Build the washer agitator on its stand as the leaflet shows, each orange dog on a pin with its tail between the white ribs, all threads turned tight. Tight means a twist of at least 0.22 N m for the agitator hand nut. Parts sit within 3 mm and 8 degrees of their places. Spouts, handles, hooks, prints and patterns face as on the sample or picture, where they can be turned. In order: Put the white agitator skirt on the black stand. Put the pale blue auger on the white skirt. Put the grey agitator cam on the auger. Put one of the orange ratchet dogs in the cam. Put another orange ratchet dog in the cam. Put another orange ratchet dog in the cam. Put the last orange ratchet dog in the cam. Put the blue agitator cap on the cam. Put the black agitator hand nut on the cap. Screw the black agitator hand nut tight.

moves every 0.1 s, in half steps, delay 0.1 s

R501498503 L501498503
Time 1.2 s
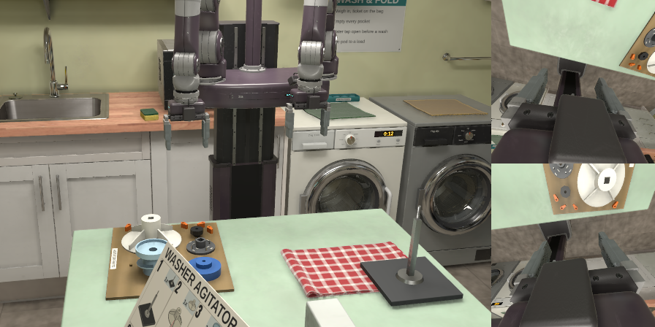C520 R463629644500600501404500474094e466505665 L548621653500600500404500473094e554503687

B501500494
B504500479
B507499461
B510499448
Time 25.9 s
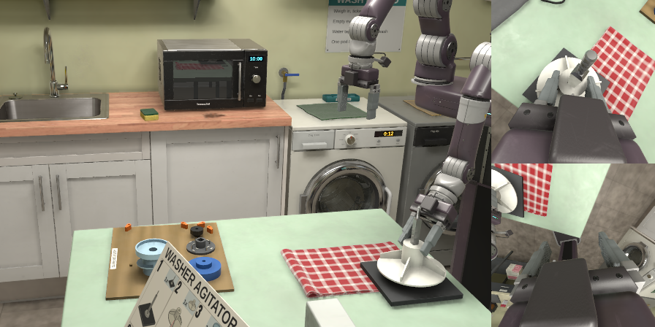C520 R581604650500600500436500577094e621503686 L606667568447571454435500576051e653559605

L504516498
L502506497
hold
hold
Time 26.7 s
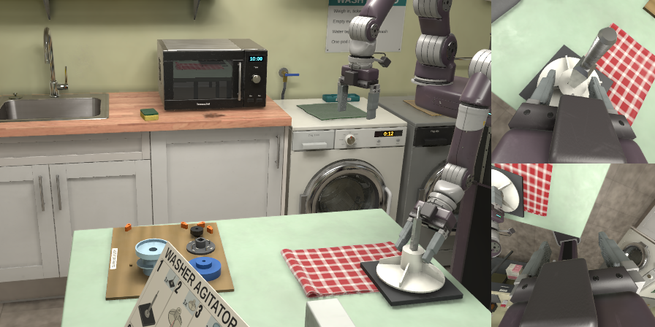C520 R581604650500600500436500577094e621503686 L606670567446570453434500575075e653562605

hold
hold
hold
hold
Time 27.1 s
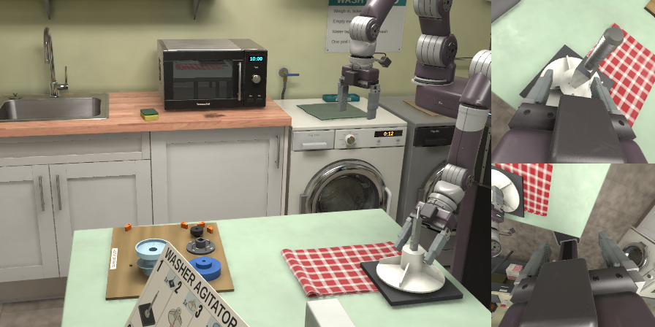C520 R582604650500600500436500577094e621503687 L606670567447570453434500575075e652562605

hold
L508490505
L516480513
L529464526500502500500
L541450536500504500500
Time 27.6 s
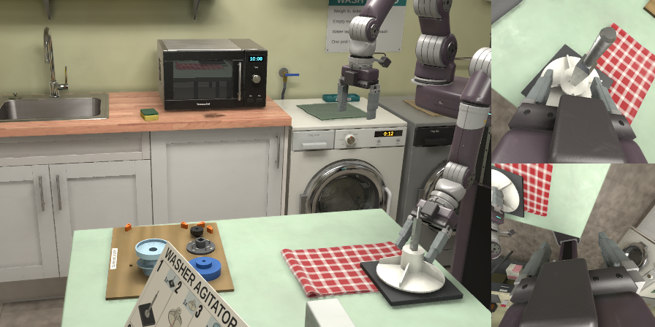C520 R581604649500600500436500577094e621503686 L607668568447571453434500575075e653560605

L555438533500510500500
L563436517501512498519
L570446481509502489500
L570462447516486482500
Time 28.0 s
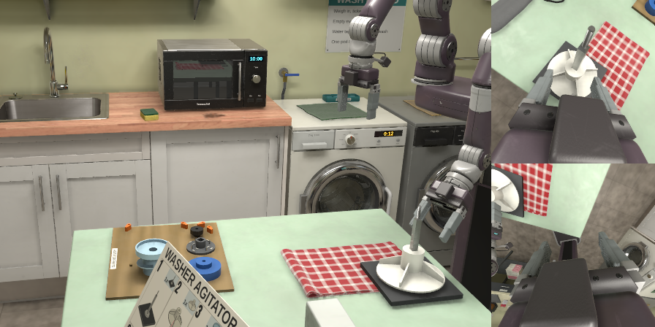C520 R582604650500600500436500577094e621503686 L619655574445572457439500579094e660543603

L570468428521478475500
L572468425523474475500
L571464427524474477500
L572464429524476477500
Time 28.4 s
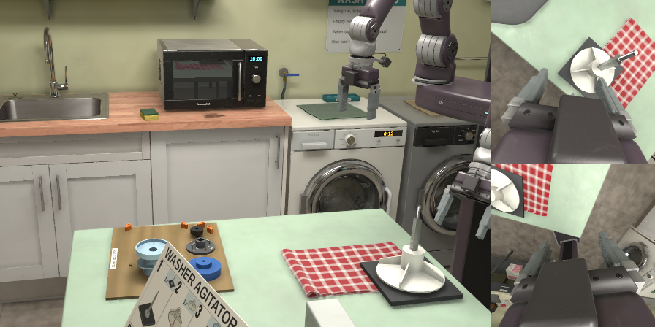C520 R582604649500600500436500577094e621503686 L631650561461584461429500570094e668534598

L573464428526476478500
Re498504499 L572466429526476478500e536478459
L575464424527476480500
L578464424529476481500
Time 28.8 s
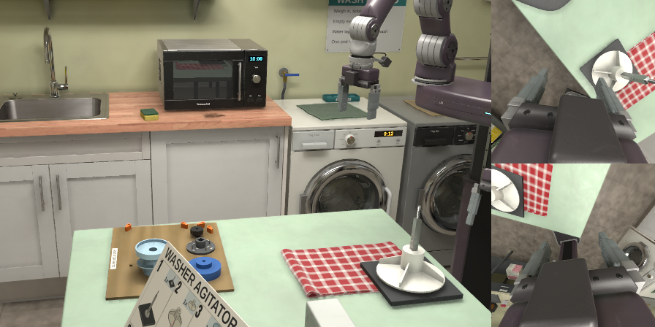C520 R582604649500600500436500577094e621503687 L647642545482595474417500556094e678527589

L570464431530478483500
L565466440527480484500
L554470449522484488500
L542476460518488490500
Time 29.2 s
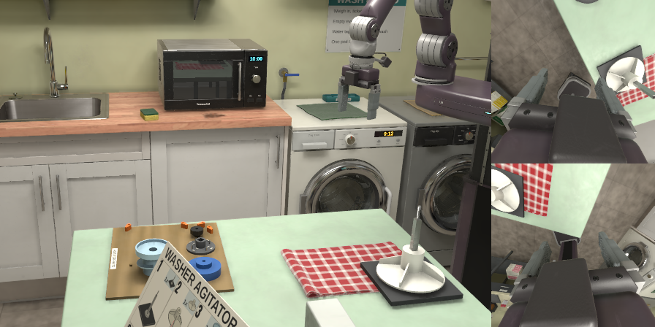C520 R582604649500600500436500577094e621503687 L659636533494599490410499544094e684529583

L528482475512492493500
L519488486507494497500
L508492495
hold
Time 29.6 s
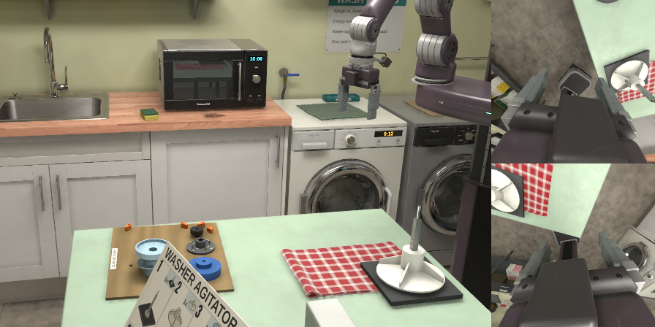C520 R582604649500600500436500577094e621503687 L666633526500600500407500538094e687533578

hold
hold
hold
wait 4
B500498499
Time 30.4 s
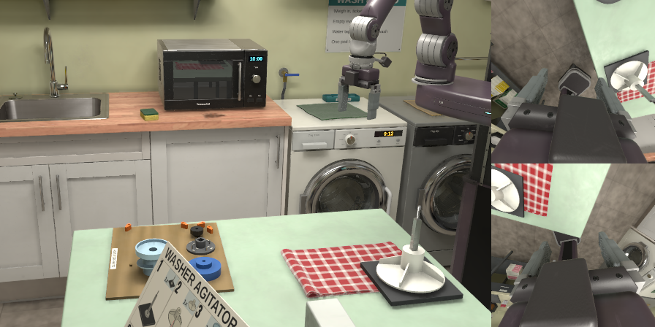C520 R582604649500600500436500577094e621503687 L666632526499600500407500538094e688533578

B500490496
B500479491
L495494508 B500467486
B500457481
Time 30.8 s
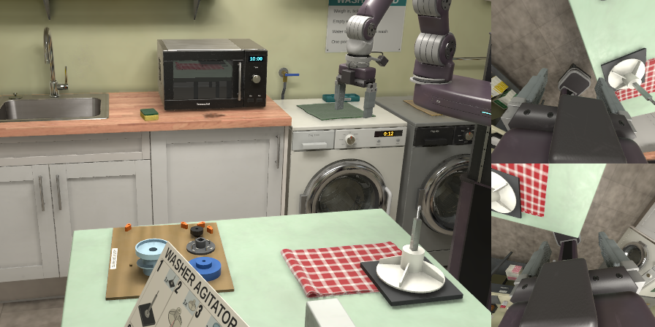C520 R577604657499600501437499578094e616503695 L658633531499600500408499540094e680533584

B499449478
B499441474
B499435472
B499432470
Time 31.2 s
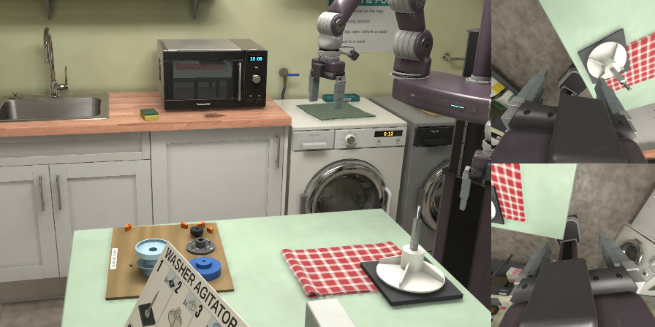C520 R559604685500600500443500582094e602503719 L631632554499600500411500546094e658533604

B498430469
B498431469
B499433471
L503498502 B499437473
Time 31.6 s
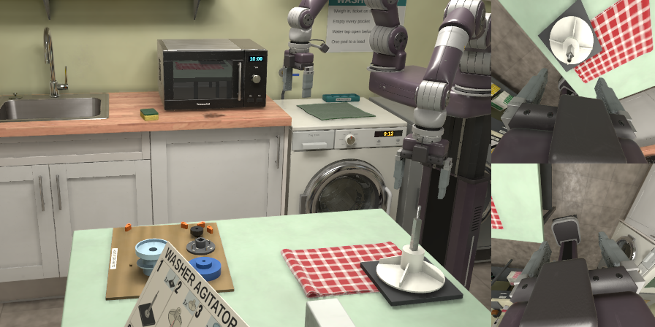C520 R543604716500600500450500587094e591503742 L604632580500600500415500553094e638533624

B499443475
B499450478
L506500499500500500500 B500459482
B500469486
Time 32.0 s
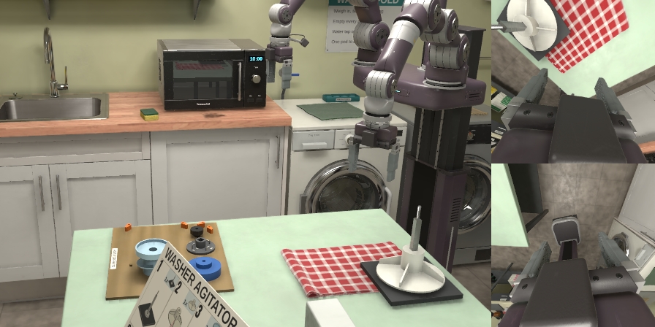C520 R531604745500600500456500590094e580503769 L583632605500600500419500559094e619533648

B500481491
B500492496
B503499499
B509501499
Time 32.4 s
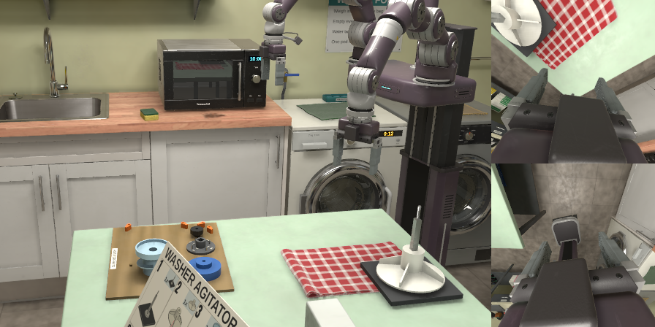C520 R528604754500600500458500591094e576503779 L577632613500600500420500561094e611534657

B517501498
L493498503 B524500497
B532500496
B538500495
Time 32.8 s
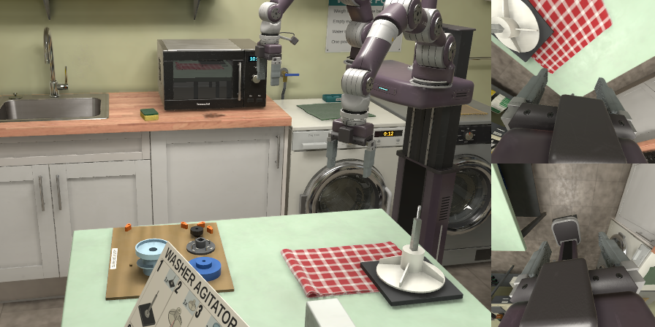C520 R520604750500600500459500591094e567503775 L567632609500600500421500561094e602534653

B543500494
B548500494
B553501493
B558501492
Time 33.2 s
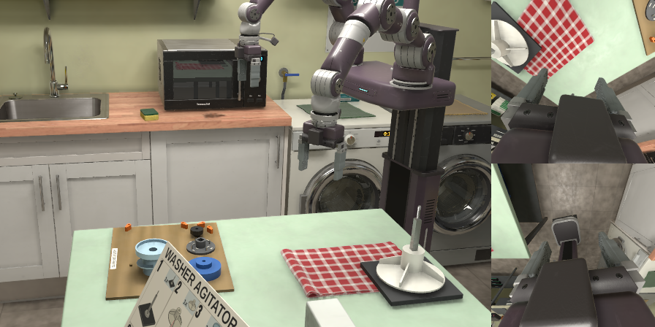C520 R502604744500600500460500592094e550503768 L547632602500600500422500563094e582534646

B561501492
B563500492
B565500491
B565500491
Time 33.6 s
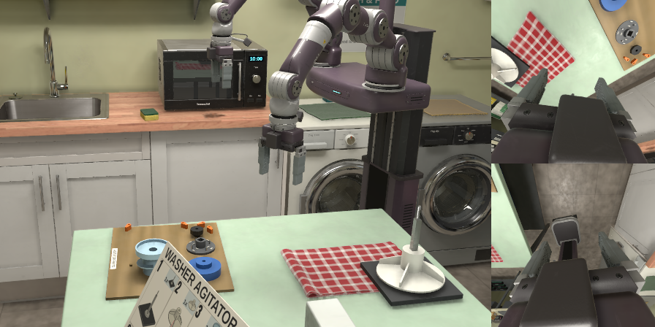C520 R477604737500600501463500593094e527503760 L519633593500600500424500565094e556534636

B566501491
B563501492
B562500492
B560500492
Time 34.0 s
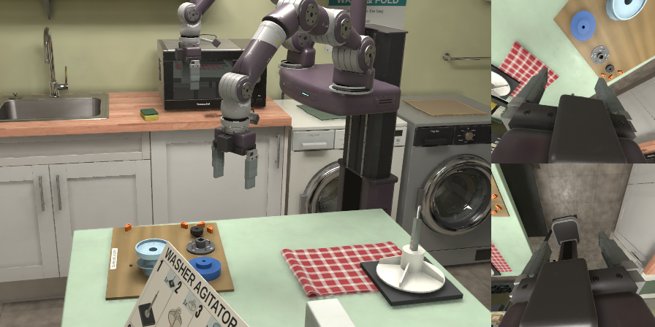C520 R453604729500600500465500594094e503503752 L491632585500600500425500566094e529533627

B557500492
B553501493
B548501493
B543500494
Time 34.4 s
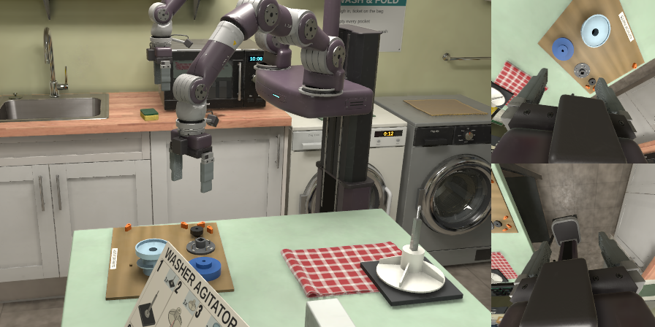C520 R431604724500600500467500594094e482503745 L466632579500600500427500568094e506533621

B537500495
B530500496
B524501497
B517500498
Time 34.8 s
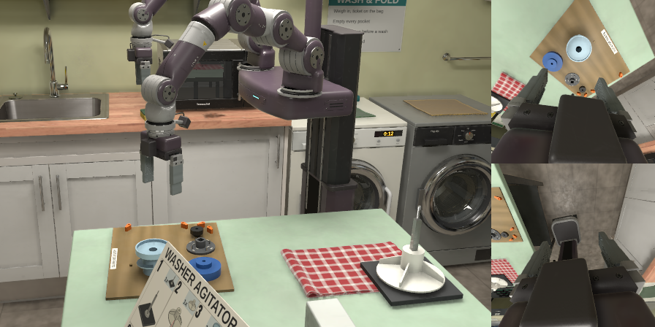C520 R419604721500600500468500595094e470503742 L452632576500600500427500569094e492533617

B509500499
hold
hold
hold
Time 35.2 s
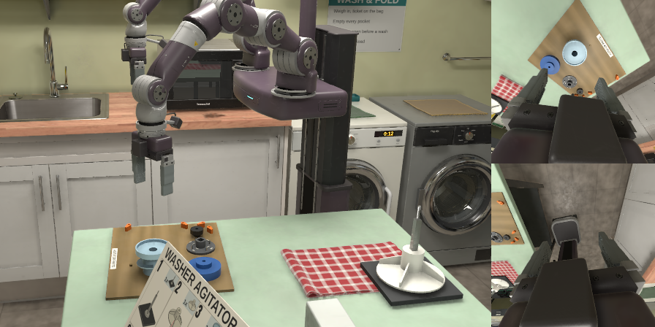C520 R417604721500600500468500595094e468503741 L450632575500600500428500569094e489533616

hold
hold
L497508501
L499518502
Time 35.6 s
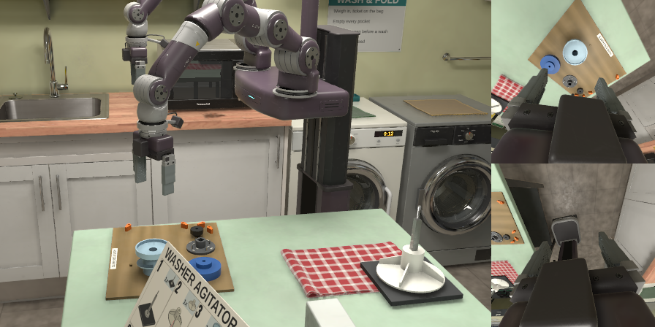C520 R417604721500600500468500595094e468503741 L450632575500600500428500569094e489534616

L500534504
L500552504
L495572504
L493584503
